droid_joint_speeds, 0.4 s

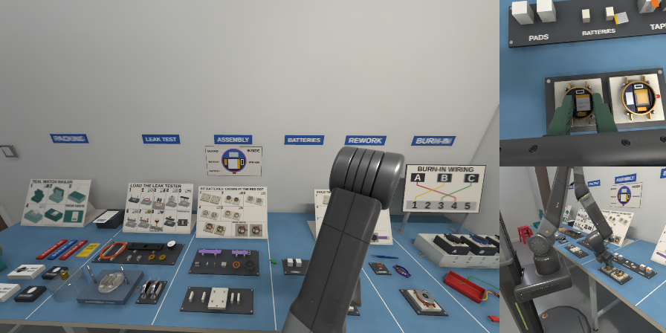R joints 25 37 115 73 19 70, 413 -113 47, 46 12 -88, 26 -97 0, 26. Torso joints 460. Base. Camera -80 27 742, 89 28 -35, 30 -96 0

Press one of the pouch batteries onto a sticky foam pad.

[0.01, 0.00, -0.03, -0.07, 0.01, 0.07, 0.70, 0.000, 0.000, 0.000, 0.000]
